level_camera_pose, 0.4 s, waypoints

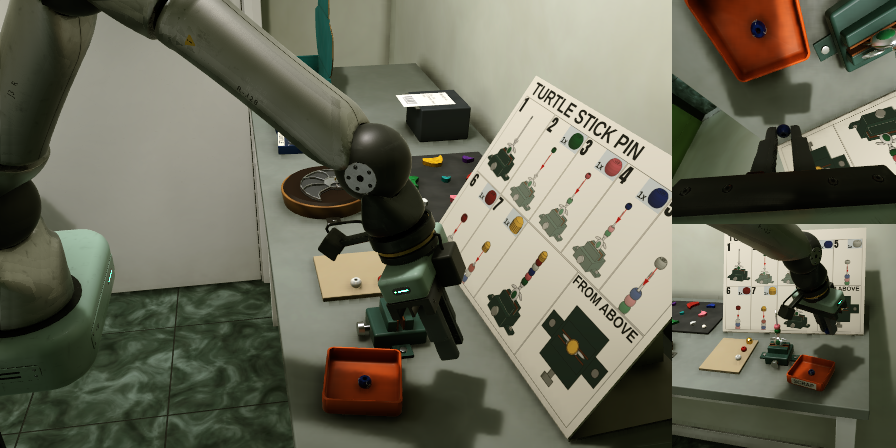R 123 473 556, 40 91 -13, 33 0 95, 15. Camera 1436, 0 50 86, 100 0 0
R531618389540591487533500595015

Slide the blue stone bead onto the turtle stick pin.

R526599400541591490526500597013
